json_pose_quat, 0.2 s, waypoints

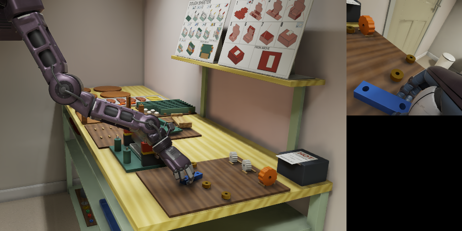R 402 -527 28, 34 0 -94, -1 -100 0, 18, tips 12 24 105, 20 54 106, 5 55 105, -8 34 52, -17 33 47. Base. Camera -295 -1166 486, 68 68 -26, 71 -70 3
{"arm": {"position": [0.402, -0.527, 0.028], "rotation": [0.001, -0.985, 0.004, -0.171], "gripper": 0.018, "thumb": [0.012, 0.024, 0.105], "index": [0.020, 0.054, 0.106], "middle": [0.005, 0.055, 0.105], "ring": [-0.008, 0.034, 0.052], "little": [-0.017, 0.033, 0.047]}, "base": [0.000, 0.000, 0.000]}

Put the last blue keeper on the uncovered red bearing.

{"arm": {"position": [0.402, -0.524, 0.058], "rotation": [-0.004, -0.985, 0.008, -0.171], "gripper": 0.003, "thumb": [0.014, 0.039, 0.100], "index": [0.018, 0.043, 0.103], "middle": [0.005, 0.048, 0.102], "ring": [-0.008, 0.034, 0.051], "little": [-0.017, 0.033, 0.046]}}
